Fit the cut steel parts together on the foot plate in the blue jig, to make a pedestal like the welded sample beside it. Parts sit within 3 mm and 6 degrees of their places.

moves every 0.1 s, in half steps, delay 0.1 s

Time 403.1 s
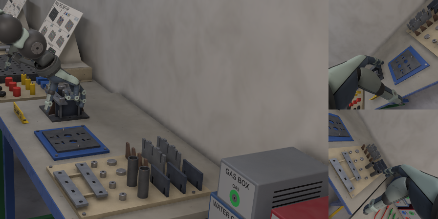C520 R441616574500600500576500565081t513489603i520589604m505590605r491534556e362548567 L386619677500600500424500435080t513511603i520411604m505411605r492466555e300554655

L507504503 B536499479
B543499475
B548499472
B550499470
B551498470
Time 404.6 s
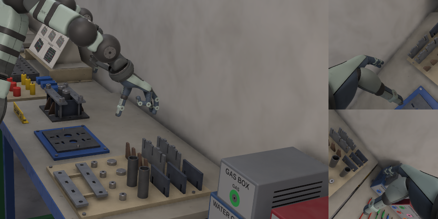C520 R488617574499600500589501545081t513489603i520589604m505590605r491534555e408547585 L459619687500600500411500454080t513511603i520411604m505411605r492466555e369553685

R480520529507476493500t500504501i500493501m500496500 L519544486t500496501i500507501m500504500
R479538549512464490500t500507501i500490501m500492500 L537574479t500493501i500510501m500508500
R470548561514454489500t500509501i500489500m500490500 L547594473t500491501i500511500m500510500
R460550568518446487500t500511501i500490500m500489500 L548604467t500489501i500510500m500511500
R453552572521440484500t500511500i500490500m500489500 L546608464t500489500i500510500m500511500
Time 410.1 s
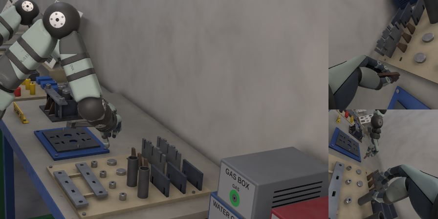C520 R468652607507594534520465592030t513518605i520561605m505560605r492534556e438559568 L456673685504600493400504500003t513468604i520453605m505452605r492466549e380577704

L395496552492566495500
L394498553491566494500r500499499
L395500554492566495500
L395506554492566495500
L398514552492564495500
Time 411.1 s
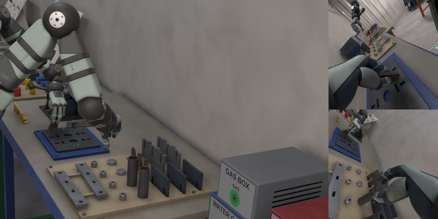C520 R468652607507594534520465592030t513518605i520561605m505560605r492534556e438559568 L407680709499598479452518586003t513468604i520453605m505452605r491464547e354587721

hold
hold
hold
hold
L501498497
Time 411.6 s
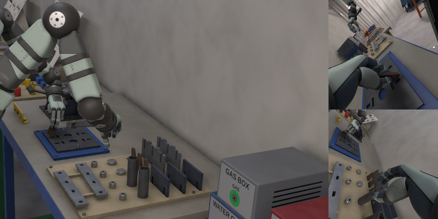C520 R468652607507594534520465592030t513518605i520561605m505560605r492534556e438559568 L407683710498598479453518587003t513468604i520453605m505452605r491464547e355589721

hold
L500498496
hold
hold
hold
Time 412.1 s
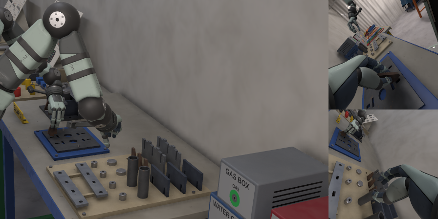C520 R468652607507594534520465592030t513518605i520561605m505560605r492534556e438559568 L407683709498598479453518587003t513468604i520453605m505452605r491464547e355589721

L500500500497502499500
L500502500
L499502498497500499500
L499500498
hold
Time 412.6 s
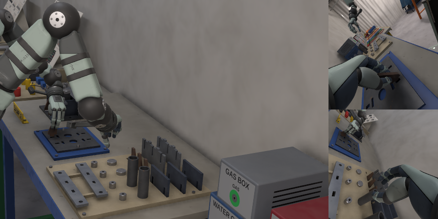C520 R468652607507594534520465592030t513518605i520561605m505560605r492534556e438559568 L407684709498597477454519587003t513468604i520453605m505452605r491464547e355590721

hold
L499500498
L500504500500502500500
L501504502
L499500503502500499500
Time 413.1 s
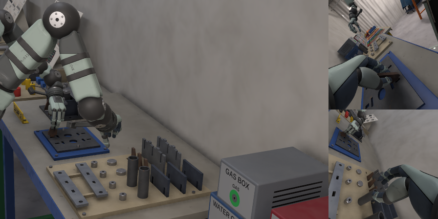C520 R468652607507594534520465592030t513518605i520561605m505560605r492534556e438559568 L407685710498597477454520587003t513468604i520453605m505452605r491464547e356591722

L499500498506500498500
L497502492513500499500e500486496
L497502488522500498500e504470488
L497502483526500496500e513462483
L496502486522500498500
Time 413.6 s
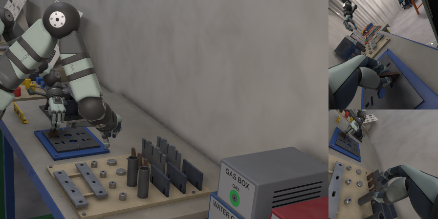C520 R468652607507594534520465592030t513518605i520561605m505560605r492534556e438559568 L407686709499599486455512588003t513468604i520452605m505452605r491464547e356588720

L497502492515500498500
hold
L499500498503500501500
hold
hold
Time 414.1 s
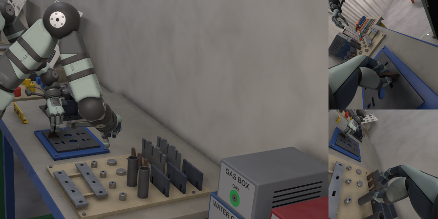C520 R468652607507594534520465592030t513518605i520561605m505560605r492534556e439559568 L407686708501600498455502589003t513468604i520452605m505452605r491464547e358583718

Lt502490497i499505498m500505497
L497498499t501497499i500502499m500502499
Lt500501500i500499500m500499500
hold
L498498497i500499500m500499500
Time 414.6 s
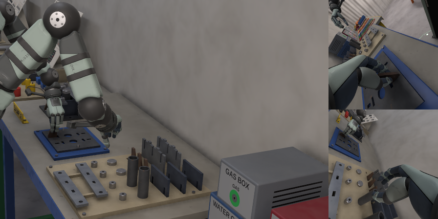C520 R468652607507594534520465592030t513518605i520561605m505560605r492534556e439559568 L407686708501600498455502589005t513470604i520452605m505452605r491464547e358583718

L498494497t500501500i500499500m500499500
L499478498t500503500i500497500m500497500
L501458497t500507500i500494500m500493500r500501502
L509434492500494500500t500509500i500491500m500491500r500501504
L524420482500484500500r500501504
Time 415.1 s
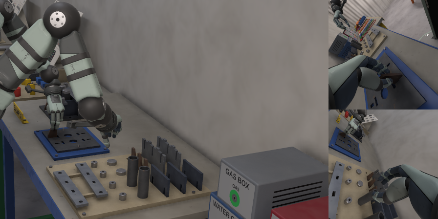C520 R468652607507594534520465592030t513518605i520561605m505560605r492534556e439559568 L407682708501600498455502589012t513473604i520448605m505448605r492465547e356579716

L555430463500468500500r500501505
L583450448500452500500t500502500r500501505
L599470440500442500500
L604482437500438500500
L603492435500438500500
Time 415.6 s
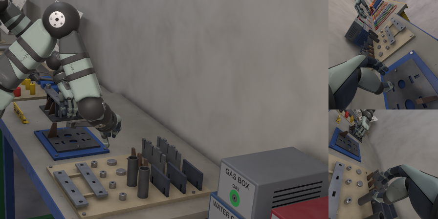C520 R468652607507594534520465592030t513518605i520561605m505560605r492534556e439559568 L424666698501600499427502569026t513480604i520441605m505441605r492466554e355571712

L603494435500438500500e581496463
L603496435500438500500
L603496435502438499500
L603498435502438499500
L604500437500438500500
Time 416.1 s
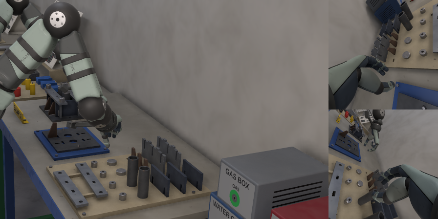C520 R468652607507594534520465592030t513518605i520561605m505560605r492534556e439559568 L453665681501600499402501518026t513480604i520441605m505441605r492466555e378569699

L604506437500438500500
L598514438502440499500
L583530448501448497500
L563542461499460498500
L536542478500476500500
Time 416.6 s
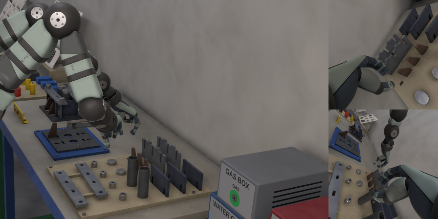C520 R469652607507594534520465592030t513518605i520561605m505560605r492534556e439559568 L480669665500600500407500464026t513480604i520441605m505441605r492466555e403577671

L512536493
L500520500501498497500
L497506502
L496500500500500500500
hold
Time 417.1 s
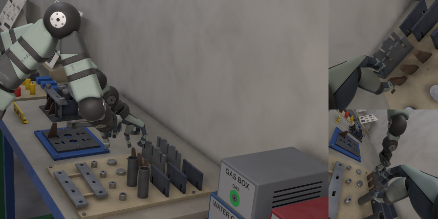C520 R468652607507594534520465592030t513518605i520561605m505560605r492534556e438559568 L486677662501600500411501454026t513480604i520441605m505441605r492466555e409586665

hold
hold
hold
L496498505
L494498506
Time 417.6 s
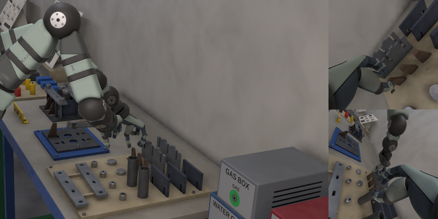C520 R469652607507594534520465592030t513518605i520561605m505560605r492534556e439559568 L485677662501600500411500454026t513480604i520441605m505441605r492466555e409586665

hold
hold
hold
L498512501t500497500i500503500m500503500
L498528501t500495500i500505500m500505500
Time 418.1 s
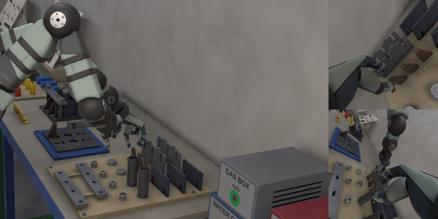C520 R469652607507594534520465592030t513518605i520561605m505560605r492534556e439559568 L485677662501600500411500454026t513480604i520441605m505441605r492466555e409586665

L496538500t500495500m500505500
L497540499t500495500i500505500m500505500
L497534499t500496500i500505500m500505500
L497524502t500496500i500505500m500505500
L497510502t500496500i500505500m500505500
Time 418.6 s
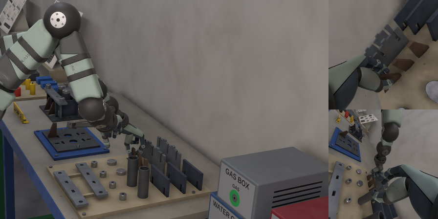C520 R469652607507594534520465592030t513518605i520561605m505560605r492534556e439559568 L485686662500600500411500454013t513474605i520448605m505448605r492466555e411593665

Lt500496500i500505500m500505500
Lt500496500i500505500m500506500
Lt499500500i500506500m500501500
Lt500495498i499502499m500502498
Lt501489496i498503498m499504497r500500499
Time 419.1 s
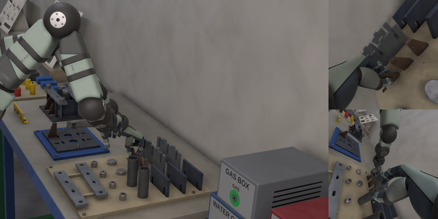C520 R469652607507594534520465592030t513518605i520561605m505560605r492534556e439559568 L485688662501600500411501454005t513472605i521454606m506453606r492466555e411594665

Lt502483494i498505497m499506497r500500497
L496496500
L496476500t501486495i499507497m500507497
L490454504499504498500r500500498
L464442518499520498500r500500498
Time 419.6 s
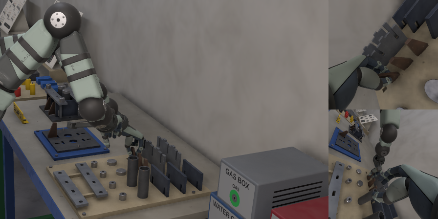C520 R469652607507594534520465592030t513518605i520561605m505560605r492534556e439559568 L485686662501600500411500454003t513469604i520453606m505453605r492466552e411592665

L437440535496538498500e447428581
L414452544492552495500r500500498e426434608
L401470548490560495500e414454618
L394484550491564496500e410476616
L396490549492564495500r500499498e407496608
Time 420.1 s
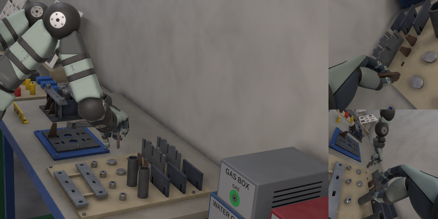C520 R468652607507594534520465592030t513518605i520561605m505560605r492534556e438559568 L468674671503600495401503489003t513469604i520453605m506453605r492466550e395575686

L398494548491564494500e408508594
L398496548491566494500e412516579
L396496549491566494500
L397500551491566494500t502487495r500499499
L397506551492566495500
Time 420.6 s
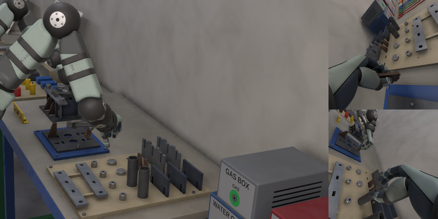C520 R468652607507594534520465592030t513518605i520561605m505560605r492534556e439559568 L441672683503599486412510546003t513469604i520453605m506453605r492465548e370576710

L401514548492564495500
L412530544492556495500
L428544536496546498500
L454546522497528499500
L479538508498514501500
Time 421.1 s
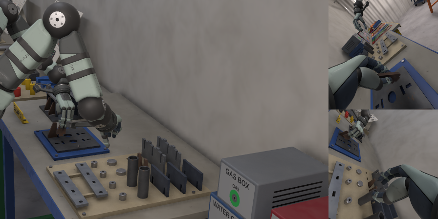C520 R468652607507594534520465592030t513518605i520561605m505560605r492534556e439559568 L417678695499598479449518584003t513469604i520453605m506453605r492464547e362582716

L491522501
hold
hold
hold
hold
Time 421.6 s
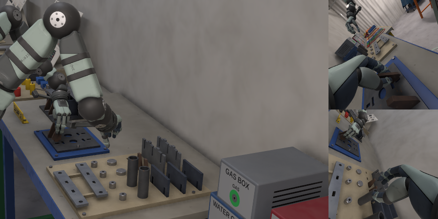C520 R468652607507594534520465592030t513518605i520561605m505560605r492534556e439559568 L414683696498598478454518587003t513469604i520453605m506453605r492464547e364586717

hold
L501498497
L501498494
hold
hold
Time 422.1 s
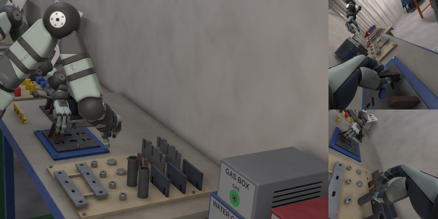C520 R468652607507594534520465592030t513518605i520561605m505560605r492534556e439559568 L414683696498598478454518587003t513469604i520453605m506453605r492464547e364586717

L499498498
hold
L499500498501500497500
L499502498500500496500
L499502498500500496500
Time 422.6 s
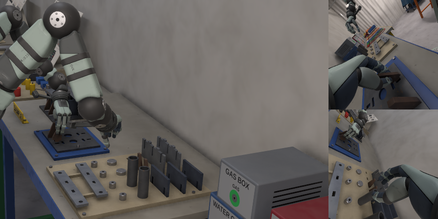C520 R468652607507594534520465592030t513518605i520561605m505560605r492534556e439559568 L414683696498598478454518587003t513469604i520453605m506453605r492464547e364586717

hold
L501500497
hold
L499498498
hold
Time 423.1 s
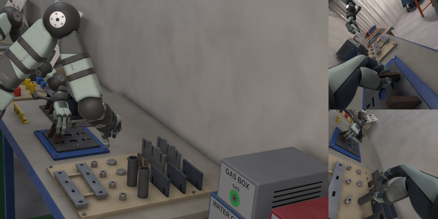C520 R468652607507594534520465592030t513518605i520561605m505560605r492534556e439559568 L415684696500598478454520587003t513469604i520453605m506453605r492464547e364587718

hold
hold
hold
L498500497500498500500
L498502501
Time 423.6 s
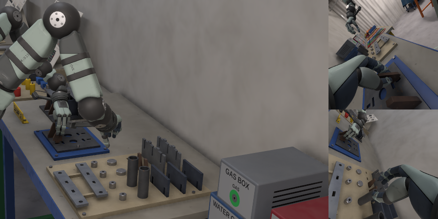C520 R468652607507594534520465592030t513518605i520561605m505560605r492534556e439559568 L415684696500598478454520587003t513469604i520453605m506453605r492464547e364587718

L499502503
L499502498506500498500
L497502492513500499500
L497502488522500498500
L497502483527500497500
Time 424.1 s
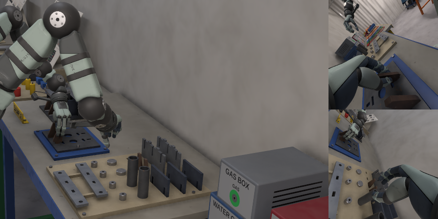C520 R468652607507594534520465592030t513518605i520561605m505560605r492534556e439559568 L415685696501598481454517587003t513469604i520453605m506453605r492464547e365586717

L496502486522500498500m499508496r500499500
L497502492515500498500
hold
L497500499
hold
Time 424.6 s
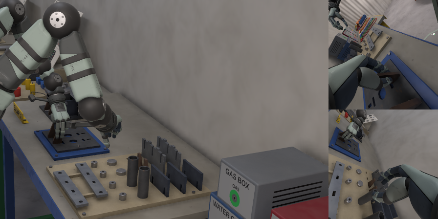C520 R468652607507594534520465592030t513518605i520561605m505560605r492534556e439559568 L415686694503600499454502589003t513469604i520453605m506454605r492464547e369579712

hold
L499498498t501490497i499505498m499506497
Lt500497499i500502499m500502499
Lt500501500i500499500m500499500
L499496498
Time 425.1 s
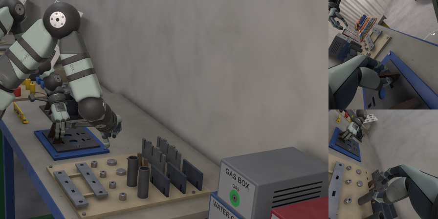C520 R468652607507594534520465592030t513518605i520561605m505560605r492534556e439559568 L415686694503600499454502589004t513470604i521453605m506453605r492464547e368579712

Li500499500m500499500
L499494498t500501500i500499500m500499500
L499480498t500503500i500497500m500497500
L499464498t500507500i500493500m500492500r500501502
L496444498t500510500i500490500m500490500r500502505
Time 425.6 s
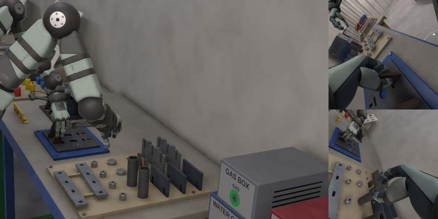C520 R469652607507594534520465592030t513518605i520561605m505560605r492534556e439559568 L415684694503600499454502589008t513472604i521451605m506451605r492464547e368578712

L496430498i499490500m500490500r500502505
L498424497m499494500r500502506
L499424498r500501504
L499438498i500499500r500500503
L499456498e476482492
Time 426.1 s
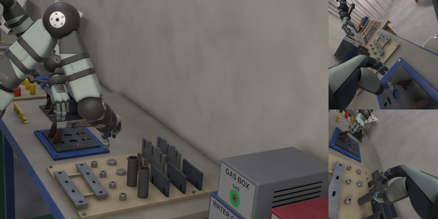C520 R468652607507594534520465592030t513518605i520561605m505560605r492534556e439559568 L414666694503600499454502589029t513482604i520440605m505440605r492466554e359566706

L500476500r500500501
hold
hold
hold
B500501500
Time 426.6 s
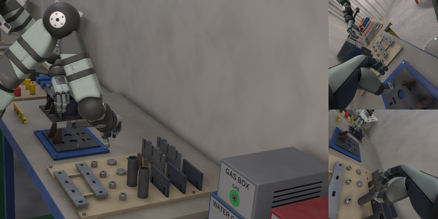C520 R468652607507594534520465592030t513518605i520561605m505560605r492534556e439559568 L415661694503600499454502589030t513482604i520439605m505439606r492466555e356563705

B502507504
B504520510
B507533517
L494504513499500498500 B509544522
B510552526
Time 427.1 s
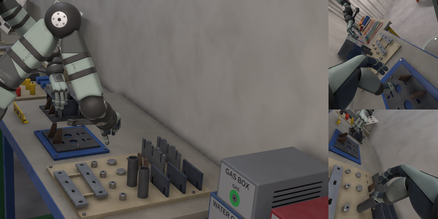C520 R467652616506594535518465592030t513518605i520561605m505560605r492534556e437559578 L410660702502600500451501587030t513482604i520439605m505439606r492466555e351564713

L495500503 B510555528
B510553527
B509547524
B507538520
B505525514
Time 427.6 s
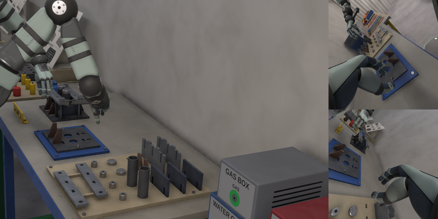C520 R454652658503594534508466594030t513518605i520561605m505560605r492534556e430559614 L390661737503600499443503582030t513482604i520439605m505439606r492466555e330563739

B502511506
hold
hold
hold
hold
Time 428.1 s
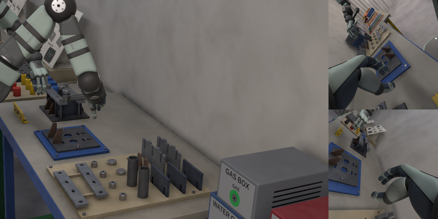C520 R451652665502594535506465593030t513518605i520561605m505560605r492534555e428559622 L385660742503600500441502581030t513482604i520439605m505439606r492466555e325563745

hold
hold
hold
hold
R512504490498510501500t500502500i500499500m500499500 L517490504496496498500t500501500i500499500m500499500
